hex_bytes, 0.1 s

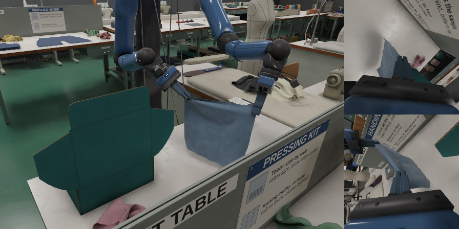R 67 409 953, 73 57 -38, -68 62 -39, 2. L 311 412 835, -28 91 -31, -41 -41 -82, 2. Base. Camera 724, 1 46 89, 100 -3 0

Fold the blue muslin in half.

800800800800800800FFF801807802800800800FFF800800800
